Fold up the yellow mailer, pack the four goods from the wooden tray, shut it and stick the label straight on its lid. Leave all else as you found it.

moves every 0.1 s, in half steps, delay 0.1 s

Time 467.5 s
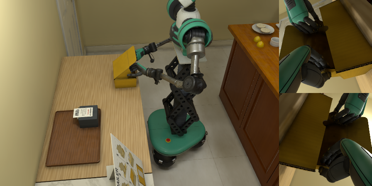C541 R474782670403525505490481402011t515528624i521553623m504556624r487558621l473566609e587763744 L477781625405525481524519405000t514464623i521453623m505451625r488449620l473446609e573741545

Rt500493501r500507500l500504500
Rt500501501i500499501m500497501r500497500l500497500
Rt501509500i500498500m500498500r500495500l500492500 Lt503469485i498519488r501503499l500501500
Rt502522495i500491497m500495498
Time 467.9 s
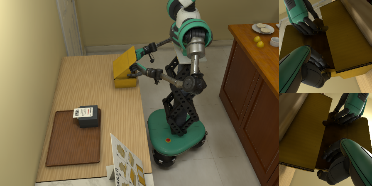C541 R474782669403525505490481402028t515521624i521564626m504564626r487565622l473570609e587763744 L477781625405525481524519405000t514465623i521454623m505451625r488449620l473446609e573741545

Rt500505499i500498499m500499499r500497500l500497500
Rt501516496i500492498m500495499r500495500l500495500
Rt502524490i499487496m500492498l500495500
Rt504534484i499482493m500490496
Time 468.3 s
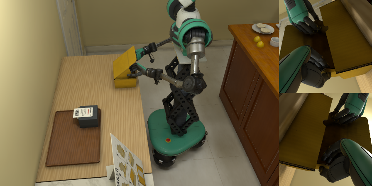C541 R474782670403525505490481402009t516534622i521557624m504560624r487559622l473563609e587763744 L477781625405525481524519405000t514465623i521454623m505451625r488449620l473447609e573741545

Rt503524487i499488494m500494497 Lt503469486m500511494l500501500
Rt502516493i500489496m500496499r500498500l500498500
R504498498t500505498i500496499m500499500r500499500l499500500
R514496499t500499500i500499500m500500501r500501500l500501500
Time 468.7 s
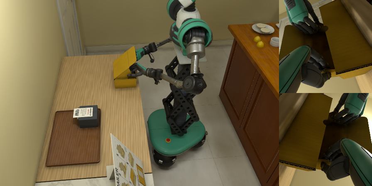C541 R474782669403525505490481402000t516542620i521555623m504555623r487556622l473559609e587763744 L477782625405526481524519405000t514465623i520454622m502452625r488450620l473447609e573741545

R536490497t500499500i500500499m500501500r500502500l500502500
R557482495t500503499i500497499m500499499r500499500l500499500
R565478494498500500500t500503499i500499499m500499499r500499500l500499500 Lt505468485i498519488m503510494r500502499l500501500
R563476492492500499500t500500499i500502500m500503500r500503500l500503500
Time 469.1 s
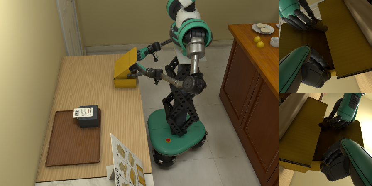C541 R483780669403525505490481402001t516539621i521554623m504555623r487557622l473560609e594761743 L477782625405526481524519405000t513465623i520454622m502452625r488451619l473447609e573741545

R549472488478502500500t499492501i500512501m500511501r500509500l500509500
R533472487472504500500t499486502i500514502m500513502r500512500l500510500
R517482491480504500500t499488503i500511502m500510502r500510500l500509500
Ri500506501r500506500e516494481
